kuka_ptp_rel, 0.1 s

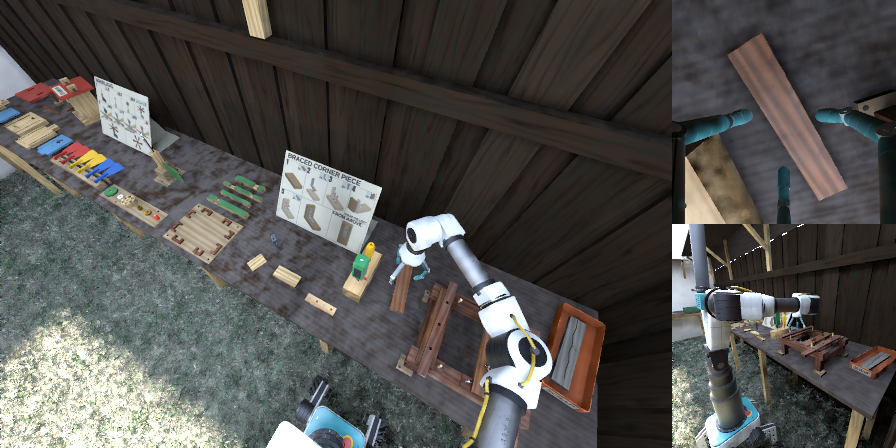R joints 93 14 -84 63 -97 91 9, 653 29 44, 0 0 -100, -76 -65 -1, 85, tips 0 -49 200, 43 24 200, -43 24 200. Torso joints 245. Base. Camera 161 31 988, 49 29 -82, 50 -87 0

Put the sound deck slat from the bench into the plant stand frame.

PTP_REL {A1 -0.47, A2 0.02, A3 -0.24, A4 0.00, A5 -0.27, A6 -0.51, A7 0.01}
GRIP(85.4)
